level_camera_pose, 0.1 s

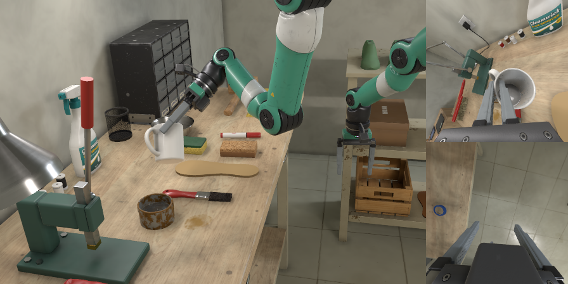R 393 735 1268, 0 100 0, 99 0 -15, 80. L -158 476 1093, -69 56 -47, -6 60 80, 11. Base. Camera 1558, -3 43 90, 100 7 0
R598684567500600500599500485080 L460619523431556453494560580011 B500500500

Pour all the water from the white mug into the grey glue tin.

L464619542425561474509549587000
